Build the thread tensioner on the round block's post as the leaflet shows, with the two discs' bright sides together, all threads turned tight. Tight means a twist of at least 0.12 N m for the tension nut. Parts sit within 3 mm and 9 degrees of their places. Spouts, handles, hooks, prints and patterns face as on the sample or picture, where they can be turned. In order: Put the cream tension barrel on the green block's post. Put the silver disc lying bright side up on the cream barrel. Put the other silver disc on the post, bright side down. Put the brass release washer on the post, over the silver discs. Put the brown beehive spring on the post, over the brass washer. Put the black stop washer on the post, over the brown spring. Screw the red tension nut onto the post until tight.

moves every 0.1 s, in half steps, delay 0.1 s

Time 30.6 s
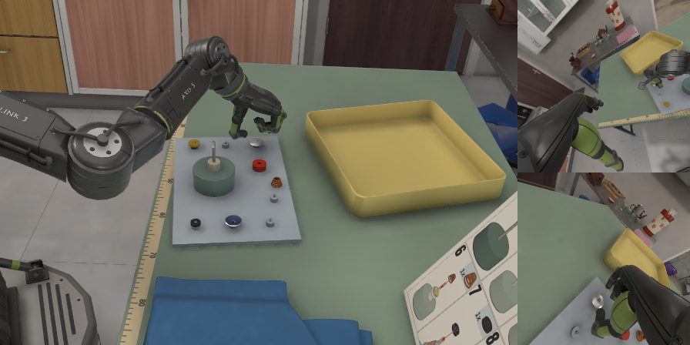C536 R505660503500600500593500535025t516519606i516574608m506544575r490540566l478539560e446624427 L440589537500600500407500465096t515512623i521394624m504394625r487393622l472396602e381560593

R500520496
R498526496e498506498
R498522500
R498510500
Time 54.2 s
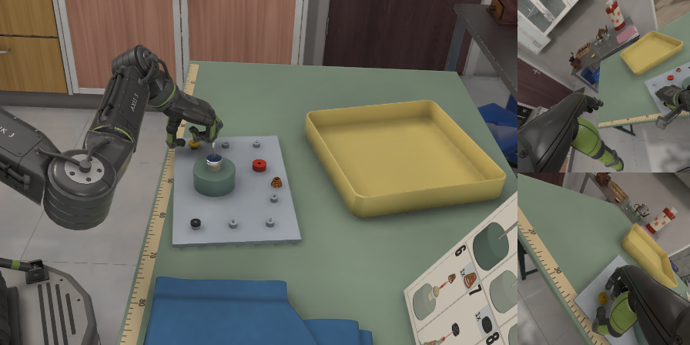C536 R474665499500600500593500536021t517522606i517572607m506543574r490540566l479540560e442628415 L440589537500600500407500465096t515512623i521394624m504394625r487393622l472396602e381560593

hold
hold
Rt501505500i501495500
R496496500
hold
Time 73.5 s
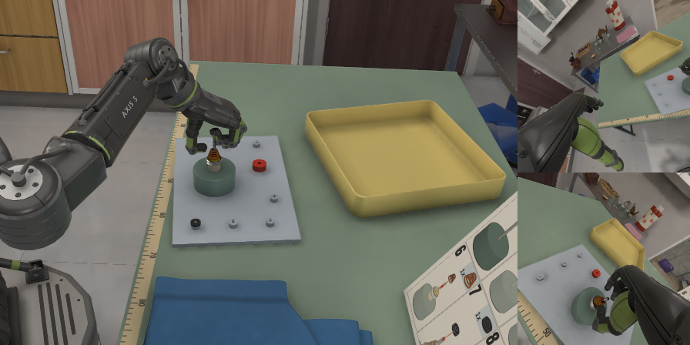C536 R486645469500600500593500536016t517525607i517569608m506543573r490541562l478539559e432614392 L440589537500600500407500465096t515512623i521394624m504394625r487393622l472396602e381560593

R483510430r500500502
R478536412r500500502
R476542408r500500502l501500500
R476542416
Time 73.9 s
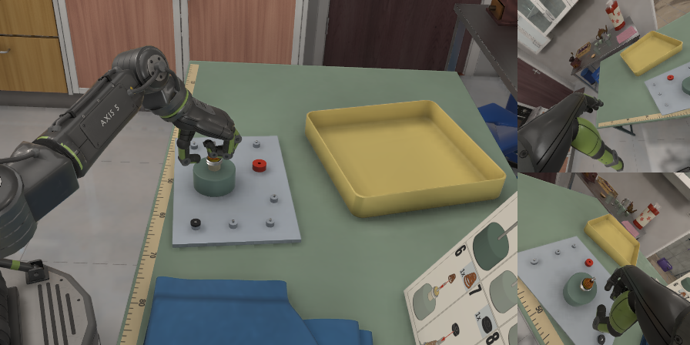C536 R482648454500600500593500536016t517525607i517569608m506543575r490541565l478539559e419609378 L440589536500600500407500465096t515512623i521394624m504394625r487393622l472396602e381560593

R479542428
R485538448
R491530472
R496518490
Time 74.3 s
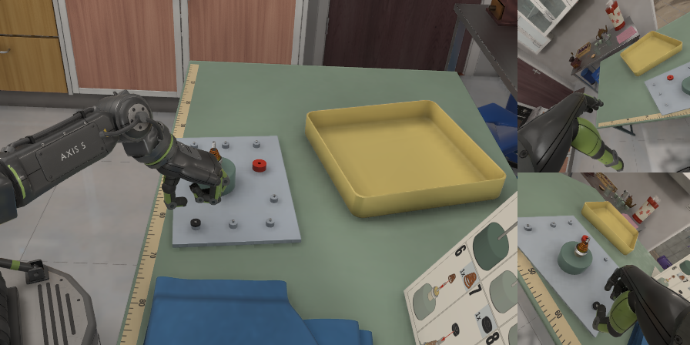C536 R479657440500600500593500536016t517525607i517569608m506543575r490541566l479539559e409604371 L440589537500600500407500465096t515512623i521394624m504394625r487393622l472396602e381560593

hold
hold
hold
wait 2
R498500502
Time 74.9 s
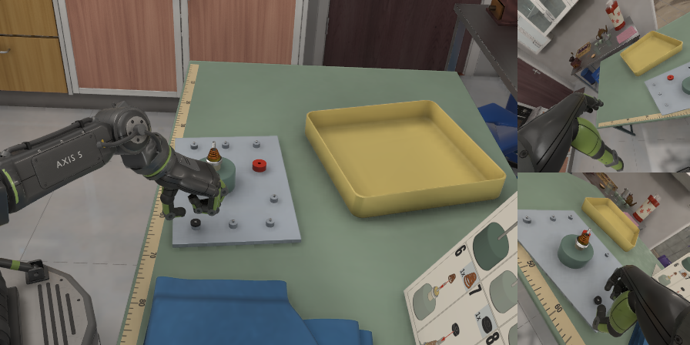C536 R479659439500600500593500536016t517525607i517569608m506543575r490541566l479539559e408604371 L440589537500600500407500465096t515512623i521394624m504394625r487393622l472396602e381560593

R500510502
R500520502
R500522502
R500520502
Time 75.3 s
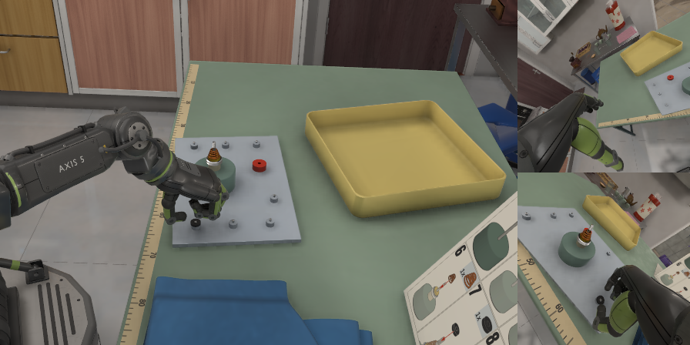C536 R479663439500600500593500536016t517525607i517569608m506543575r490541566l479539559e409605371 L440589537500600500407500465096t515512623i521394624m504394625r487393622l472396602e381560593

R498512500
hold
hold
hold
hold
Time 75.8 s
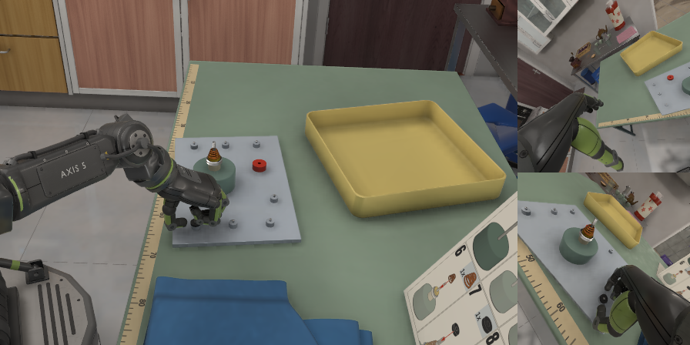C536 R479665439500600500593500536016t517525607i517569608m506543575r490541566l479539559e409605371 L440589537500600500407500465096t515512623i521394624m504394625r487393622l472396602e381560593

Rt501505500i501495500
R500496500
Ri501495500
Ri500495500
Ri500495500
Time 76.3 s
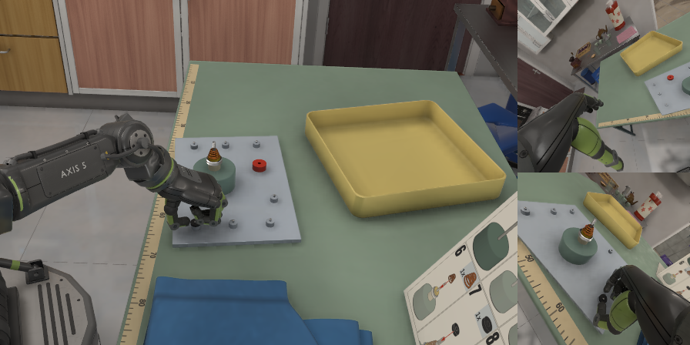C536 R479664439500600500593500536008t518530607i518564608m506543575r490541566l479539559e409605371 L440589537500600500407500465096t515512623i521394624m504394625r487393622l472396602e381560593

Rt499497500i500495500
Rt500496500i501495500
Ri501495500
Rt500498500i501495500
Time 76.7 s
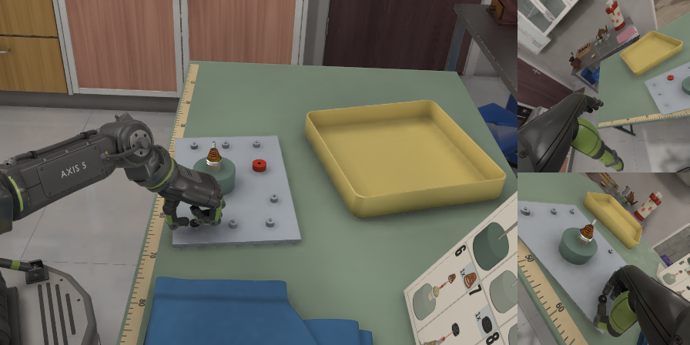C536 R480664439500600500593500536009t517527607i519558608m506543575r490541566l479539559e409605371 L440589537500600500407500465096t515512623i521394624m504394625r487393622l472396602e381560593

Rt500503499i500498498m500500499
Rt500507498i500496497m500500497r500500498l500501498
Rt500510497i501493495r500500497l501500497
Rt501508497i502492495m500500497l501500497
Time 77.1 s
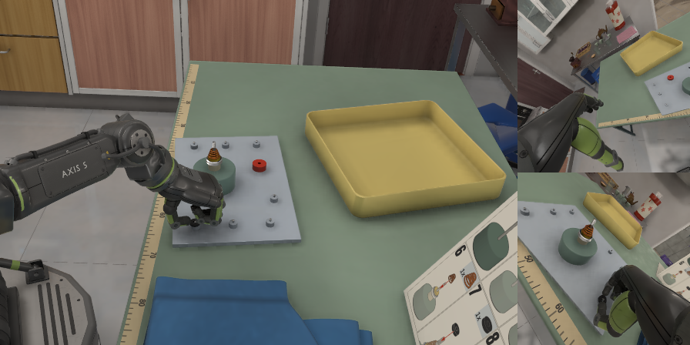C536 R480664439500600500593500536005t517530606i518558608m507543572r490541564l479539558e409605371 L440589537500600500407500464096t515512623i521394624m504394625r487393622l472396602e381560593

Rt501509496i502490495m500500497r500500497l501500497
Ri502489494m500500497r500500497
Rm500500497l500500498
Ri502489494m500500497r499500497l500500498
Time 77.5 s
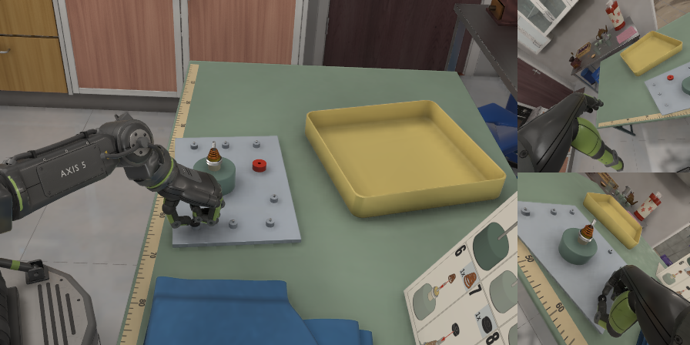C536 R479664439500600500593500536004t518532607i518559608m507543569r491540561l479539555e409605371 L440589537500600500407500465096t515512623i521394624m504394625r487393622l472396602e381560593

hold
Rm500500497r500501497l500501498
R498496502
R498488502m500500497r500501498l500501498
R498474506
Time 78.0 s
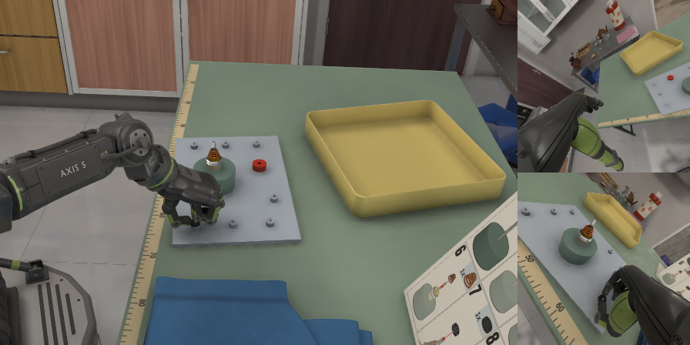C536 R479663439500600500593500536004t518532607i518559609m507544565r490541557l479540552e409605371 L440589537500600500407500465096t515512623i521394624m504394625r487393622l472396602e381560593

R500458510
R503448530m500501499r500501499l500501499
R505444558
R507440580
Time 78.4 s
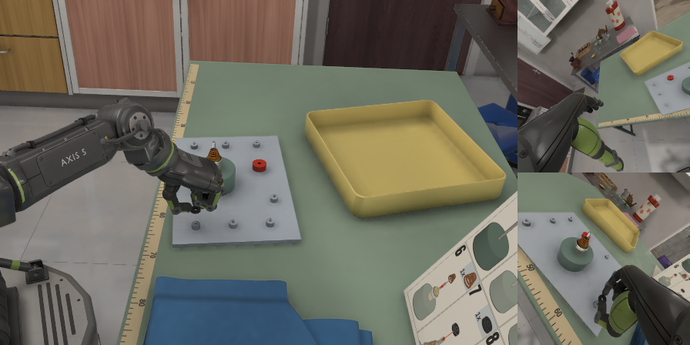C536 R480655444500600500593500536004t518532607i518559609m507544563r490542556l478541551e414607374 L440589536500600500407500465096t515512623i521394624m504394625r487393622l472396602e381560593

R510436590e575528559
R508438588
R505446582
R505462566
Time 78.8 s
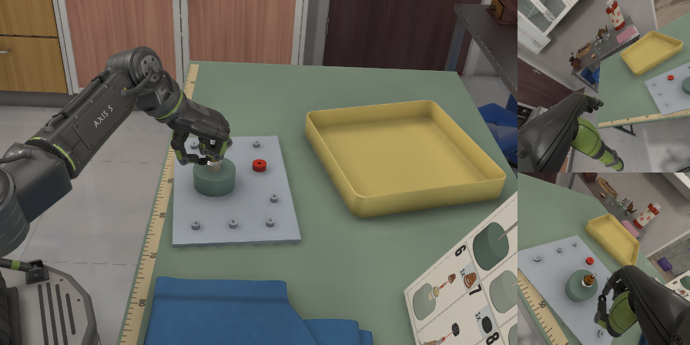C536 R482643462500600500593500536005t518532607i518559609m507544563r490542556l478542551e429612387 L440589537500600500407500464096t515512623i521394624m504394625r487393622l472396602e381560593

R507480548
R504496526
R504504510
R504504502
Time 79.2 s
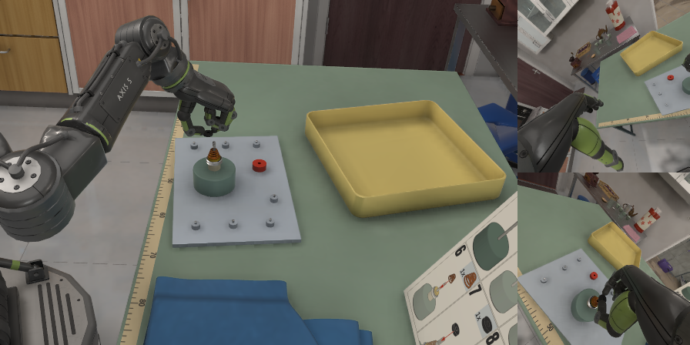C536 R483640470500600499593500536005t518532607i518559609m507544563r490542556l478542551e434614393 L440589537500600500407500465096t515512623i521394624m504394625r487393622l472396602e381560593

R502504500
hold
R498500498
hold
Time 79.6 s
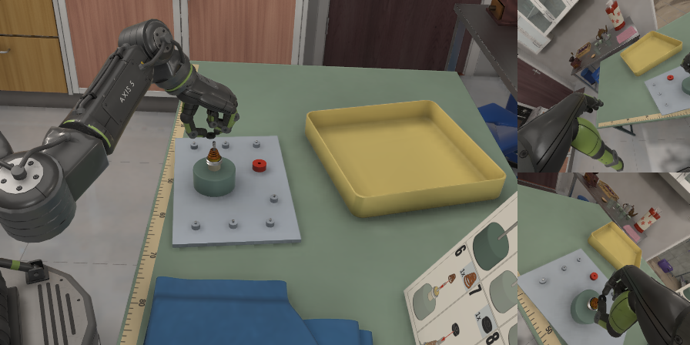C536 R484641470500600500593500536005t518532607i518559609m507544563r490542556l478542551e434614393 L440589537500600500407500465096t515512623i521394624m504394625r487393622l472396602e381560593

R498498500
R498498502
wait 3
R500502498
R504504496
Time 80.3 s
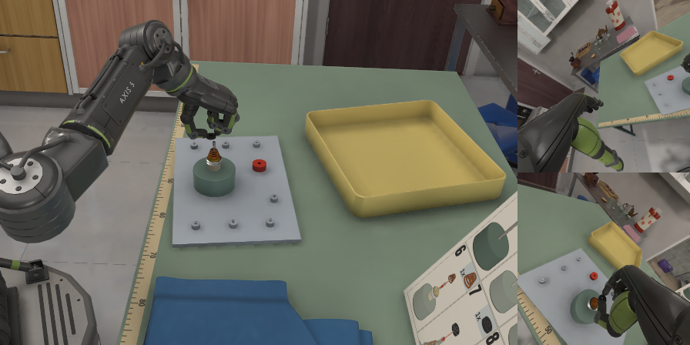C536 R484641470500600500593500536005t518532607i518559609m507544563r490542556l478542551e434614393 L440589537500600500407500465096t515512623i521394624m504394625r487393622l472396602e381560593

R504506496
R504504498
R502502500
R500502500
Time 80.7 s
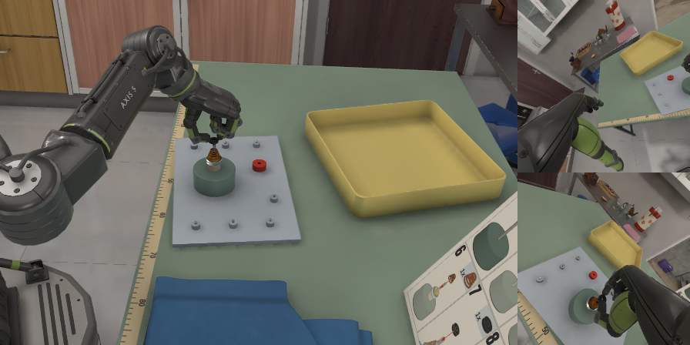C536 R486643469500600500593500536005t518532607i518559609m507544563r490542556l478542551e433614393 L440589537500600500407500465096t515512623i521394624m504394625r487393622l472396602e381560593

R498504500
R498504500
hold
hold
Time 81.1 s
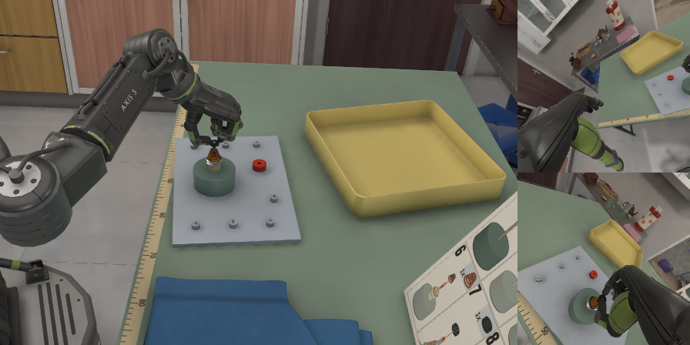C536 R486644469500600500593500536005t518532607i518559609m507544563r490542556l478542551e433615393 L440589537500600500407500465096t515512623i521394624m504394625r487393622l472396602e381560593

hold
R496502502
R498506502
R498508500
R498506500
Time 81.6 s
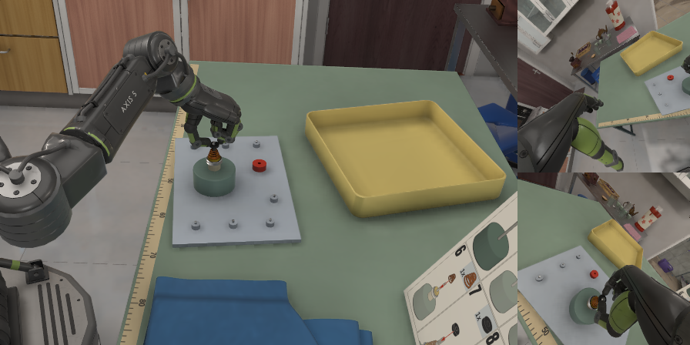C536 R486645469500600500593500536005t518532607i518559609m507544563r490542556l478542551e433615392 L440589537500600500407500465096t515512623i521394624m504394625r487393622l472396602e381560593

R498504502
R498506502
hold
hold
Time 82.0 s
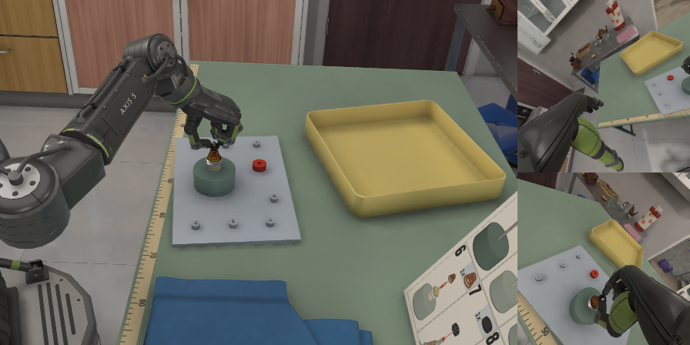C536 R486645469500600500593500536005t518532607i518559609m507544563r490542556l478542551e433616392 L440589537500600500407500465096t515512623i521394624m504394625r487393622l472396602e382560593

hold
R494504500
R494502500
hold
R500496498
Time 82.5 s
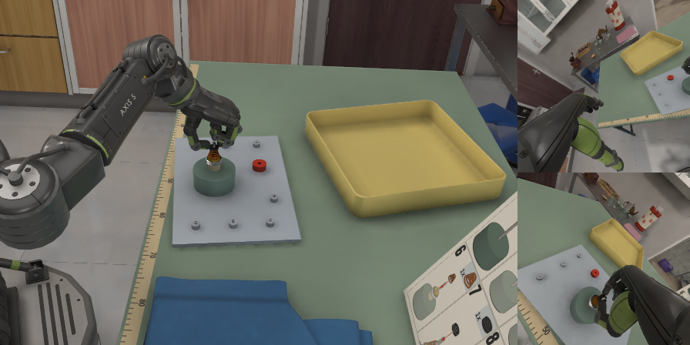C536 R486646469500600500593500536005t518532607i518559609m507544563r490542556l478542551e432616392 L440589537500600500407500465096t515512623i521394624m504394625r487393622l472396602e382560593

R502496500
R502498504
R498498506
R496498506t499508495m500501500r499501500
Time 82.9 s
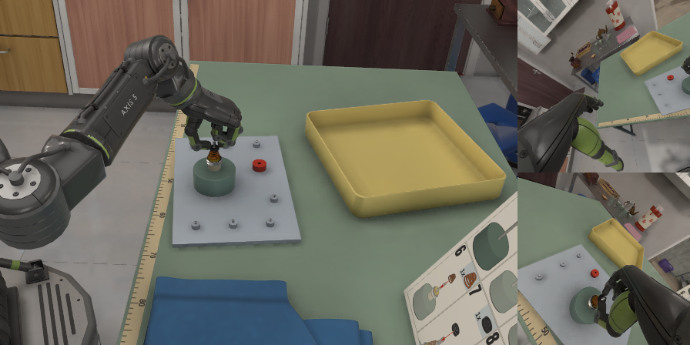C536 R486646469500600499593500536005t518532607i518558609m507544563r490542556l478542551e433616392 L440589537500600500407500465096t515512623i521394624m504394625r487393622l472396602e381560593

R496498504
R496498500
hold
hold
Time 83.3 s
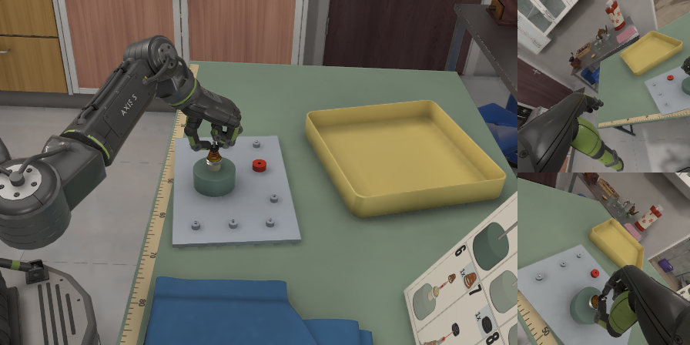C536 R486646469500600500593500536005t518532607i518559609m507545563r490543556l478542551e432616392 L440589537500600500407500465096t515512623i521394624m504394625r487393622l472396602e381560593

hold
Rt499508496i502492496
Rt500505500i500497503m500498504
Rt501492512i499510514m499498523r500500501l500500501
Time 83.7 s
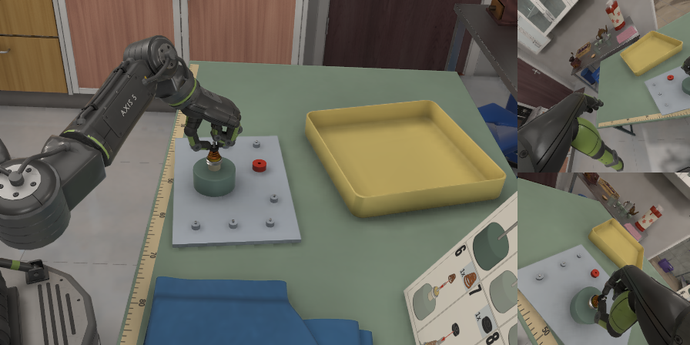C536 R486646469500600500593500536005t517532607i519558610m507545564r490543556l478542551e432616392 L440589537500600500407500464096t515512623i521394624m504394625r487393622l472396602e381560593

Rt499474518i501534518m498515550r500500503l501499503
Rt497459514i504545511m499547556r501497505
Rt500466505i505534501m500556539r500499505l501498507
Rt499480498i505515497
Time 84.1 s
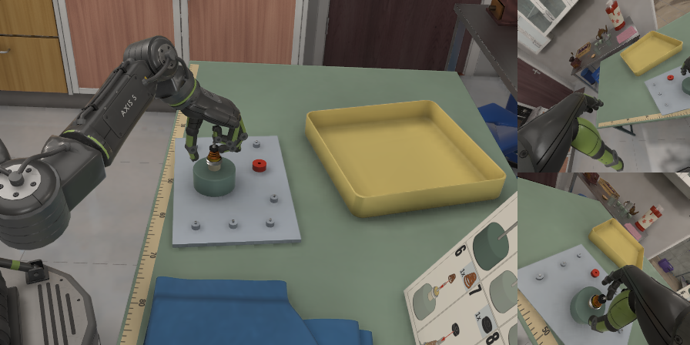C536 R486647469500600500593500536079t516496625i521600626m505581624r490541561l479540554e432616392 L440589537500600500407500465096t515512623i521394624m504394625r487393622l472396602e381560593

Rt499491498i502505498m501520501r500500502
Rm501513499r500500502
Rt499500500i501500500m501504500r500499504l500500501
R498490502t500516501i500484501m500488500l500500501
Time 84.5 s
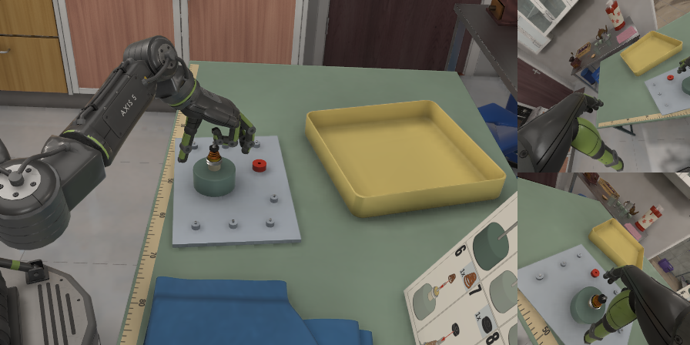C536 R486646469500600500593500536096t515488623i523605624m506604625r490541564l479539559e432616392 L440589537500600500407500465096t515512623i521394624m504394625r487393622l472396602e381560593

R498480502m500488500
R500464502t500514501m500489500
R502446504t500512500i500489500m500488500
R510446510t500514500i500488500m500488500
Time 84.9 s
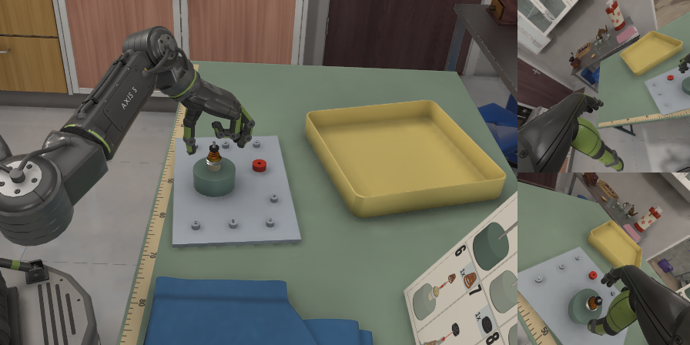C536 R486640470500600500593500536067t515506625i523588625m506589626r490540566l478539559e434614394 L440589537500600500407500465096t515512623i521394624m504394625r487393622l472396602e381560593

R524460518t500513500i500488500m500488500
R532484525t500501500i500498500m500497500
R536502527t500504500i500498500m500497500r500500499
R532518523i500496500m500495500r501500500e514506526
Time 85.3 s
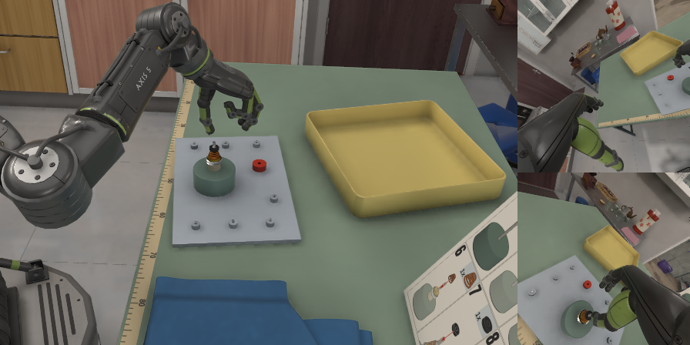C536 R493635474499600500593501536049t515515625i523579625m506579626r490540566l478539559e439613401 L440589537500600500407500464096t515512623i521394624m504394625r487393622l472396602e381560593

R528528521t500504500r501500500e510506520
R526532520t500501500i500499500m500499500r500500501
R524534518t501508499i500497500m500497499r499500499l500500499
R522538518t500501500i500499500m500499500r499500500l501500500
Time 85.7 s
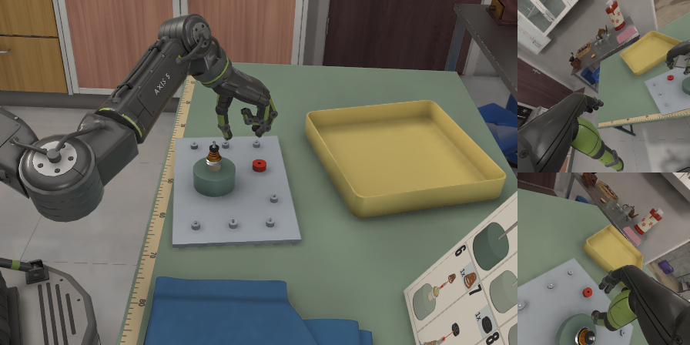C536 R499642478499600500593501536040t515519624i523575625m506575625r490540566l479539559e441615405 L440589537500600500407500464096t515512623i521394624m504394625r487393622l472396602e381560593

R522538518t500507499i500496499m500495499r500500499l500500499
R522538518t500498500i501500500m500501500r500500501l500500501
R520542518i500501500m500501500
R514538514
